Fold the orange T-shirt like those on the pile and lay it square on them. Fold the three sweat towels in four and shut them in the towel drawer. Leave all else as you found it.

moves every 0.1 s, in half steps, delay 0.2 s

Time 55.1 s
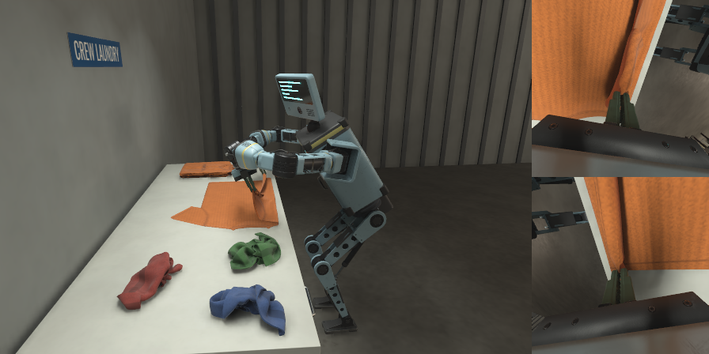C518 R493663783541591503409541494004e516613843 L480646654542591503591458506004e515599602

R492512499501500490500 L471544499501500490500
R492512499501500490500 L473546497501500490500
R492514499501500490500 L475546498499500489500
R492514499501500490500 L479548499499500489500
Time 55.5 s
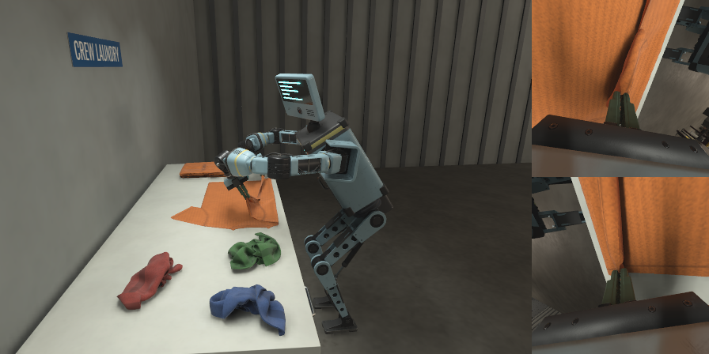C518 R490666783549587503413549495004e513615840 L474656653549587504587450506004e509605609

R494512500501500490500 L481548500501500492500
R496510501501500492500 L487538500500502494500
R497508501 L492526499499502496500
R500504500501500498500 L496514499
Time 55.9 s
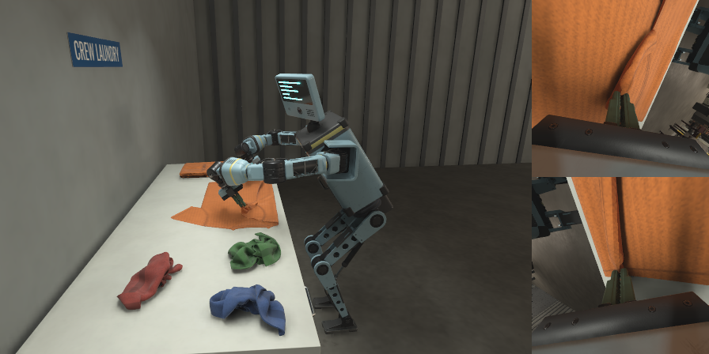C518 R489668783556583504417556495004e510617837 L469666653556583504583444505004e505611616

hold
hold
hold
R496500501500500500519 L499500502500500500518
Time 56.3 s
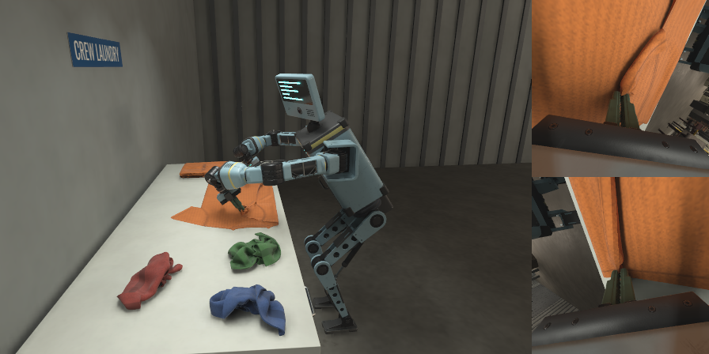C518 R489669783557582504418557495004e510617837 L468668653557582503582443505004e505612617

R494500500499500502500 L497502501499500502500
R496500499499500510500 L498502499501500511500e507488485
R498500499498500518500 L500500500500500519500
R496500499498500525500 L496498499499498523500
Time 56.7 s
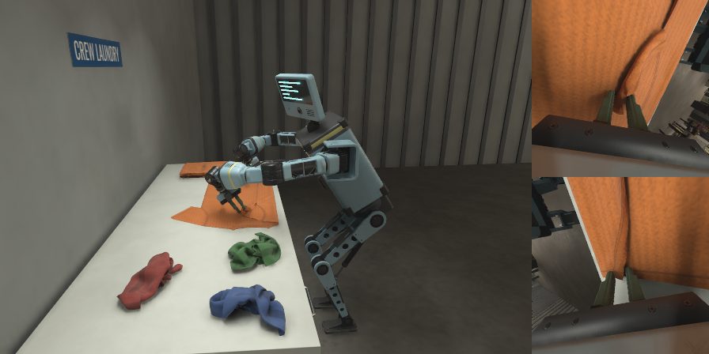C518 R488669783554584504416555495023e510617837 L468669653554584503584445505022e505611615

R492500499497500527500e517486518 L490502499499498527500
R484502499497500528500 L479502499499500529500
R475504498498500531500 L471502499498500531500
R471504499498500531500 L465504499498500531500
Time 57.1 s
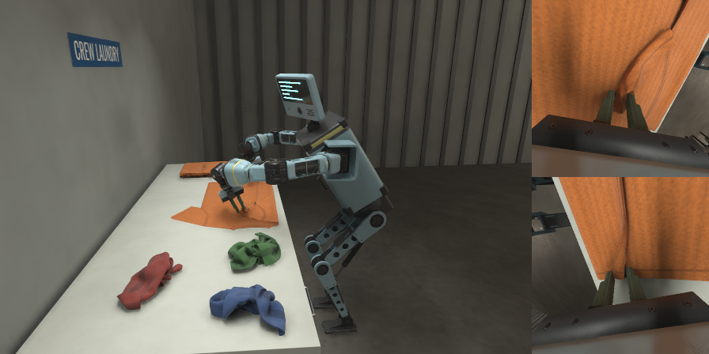C518 R486670783537593502407537494023e514614841 L466669653537593502593463506022e509608609

R467502497498500531500 L461504497498500531500
R465502497499500529500 L456504498499500529500e507488492
R465502499497500527500 L454502497499500527500
R463500498498500525500 L454498497498500525500
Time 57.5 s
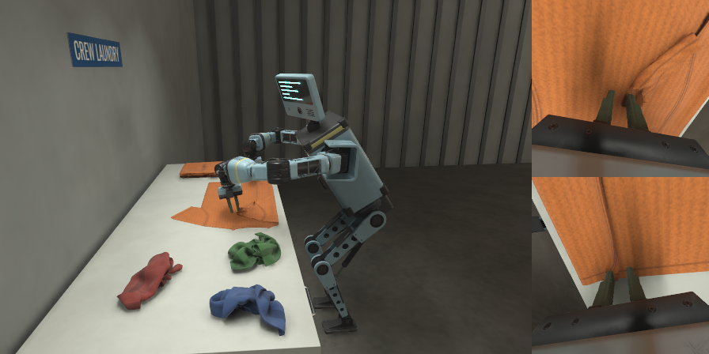C518 R479670782514599501401514494023e517614843 L457670652514599501599486507022e511607607

R461494497498500518504 L456494498500500519504
R457480496499500510500 L459484497501500511500
R453468497501500504508 L461472495499500504510
R448452497e474476476 L465452499
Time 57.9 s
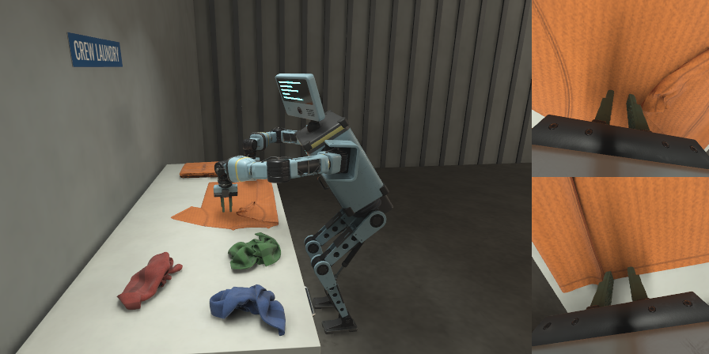C518 R470668782500600500400500494027e516613843 L447668651500600500600500507026e510606608

R444440496e470470471 L471440499
R448438497e475472475 L477436499
R456446498 L484446499
R475466498 L491468501
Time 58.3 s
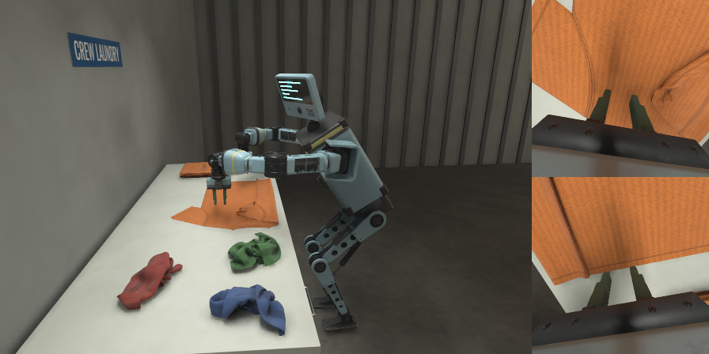C518 R458656781500600500400500494035e510608837 L441656651500600500600500506034e507601613

L497490501
hold
hold
B504500500
B516500500
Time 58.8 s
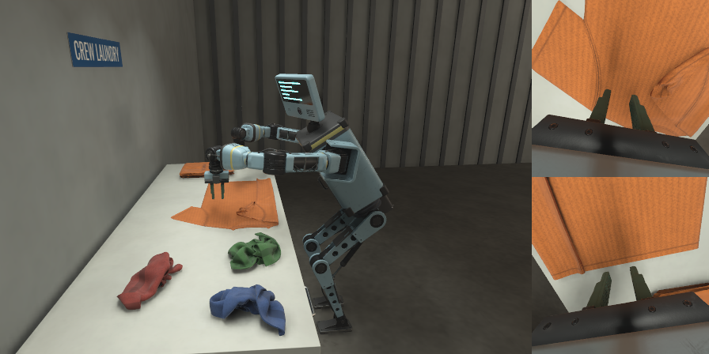C518 R455652781500600500400500494035e509606835 L440652651500600500600500506034e507600614

R496502501 B531500500
B544500500
B551501500
B551501500
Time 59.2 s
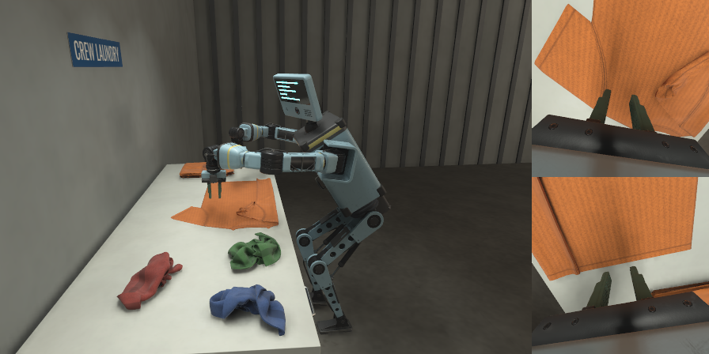C518 R447652781499600500400499494035e497606835 L431652651499600500600501506034e495600613

B543500500
B530500500
B514500500
hold
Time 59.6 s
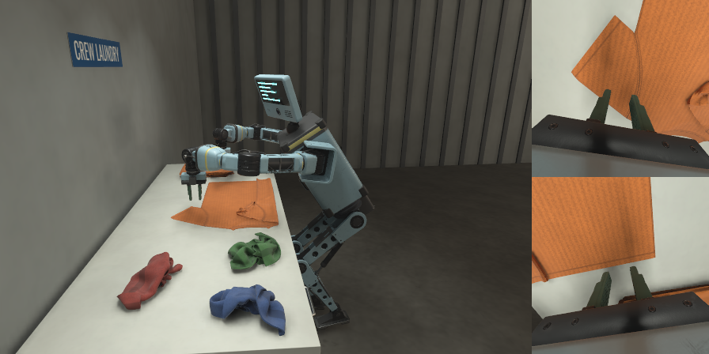C518 R424653779500600500400500494035e477606833 L409653649500600500600500507034e476600612

hold
hold
hold
hold
